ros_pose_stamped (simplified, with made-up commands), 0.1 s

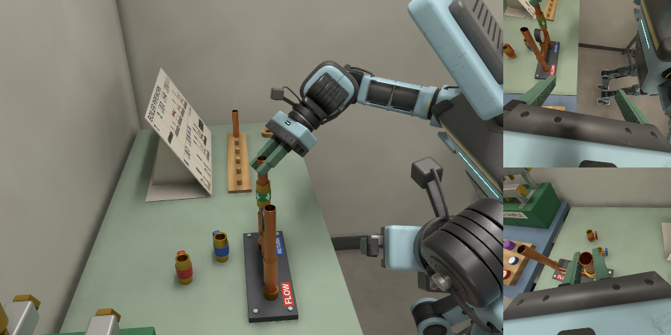R 618 -46 243, 70 37 -61, 45 -89 -2, 21. L 417 288 309, -8 -74 -66, -99 10 0, 110. Base. Camera 620 707 698, 2 -86 -52, -100 0 -3
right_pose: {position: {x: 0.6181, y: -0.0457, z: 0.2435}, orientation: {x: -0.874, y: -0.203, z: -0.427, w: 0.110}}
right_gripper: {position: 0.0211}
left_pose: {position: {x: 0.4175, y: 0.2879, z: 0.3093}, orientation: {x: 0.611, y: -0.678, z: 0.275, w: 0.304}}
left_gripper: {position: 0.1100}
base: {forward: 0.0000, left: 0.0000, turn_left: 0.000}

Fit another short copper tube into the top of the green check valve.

right_pose: {position: {x: 0.6181, y: -0.0458, z: 0.2387}, orientation: {x: -0.874, y: -0.203, z: -0.427, w: 0.110}}
right_gripper: {position: 0.0000}
left_pose: {position: {x: 0.4175, y: 0.2880, z: 0.3093}, orientation: {x: 0.611, y: -0.678, z: 0.275, w: 0.304}}
base: {forward: 0.0001, left: -0.0002, turn_left: 0.000}
